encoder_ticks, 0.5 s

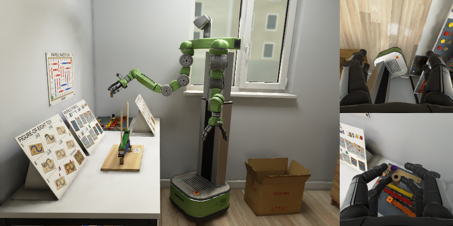R joints 30 5 39 78 48 -86 91, 664 -425 1054, 82 -4 -57, -4 -100 0, 36, tips 18 -26 147, 18 26 146, -18 16 149, -18 -17 149. L joints 50 -23 20 115 121 146 -133, 246 397 829, 0 0 -100, 91 -41 0, 126, tips 18 74 147, 18 -74 147, -18 -74 147, -18 74 147. Torso joints 739. Base. Camera 1364 1570 1350, -53 -82 -22, -84 53 4
2390,2107,2496,2938,2597,1072,3081,36,18,-26,147,18,26,146,-18,16,149,-18,-17,149,2622,1788,2275,3354,3429,3709,536,126,18,74,147,18,-74,147,-18,-74,147,-18,74,147,739,0,0,2048

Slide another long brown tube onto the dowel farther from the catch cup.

2202,2207,2531,2859,2445,1057,3256,36,18,-26,147,18,26,147,-18,4,145,-18,-6,145,2623,1788,2275,3354,3430,3709,535,126,18,74,147,18,-74,147,-18,-74,147,-18,74,147,739,0,0,2048
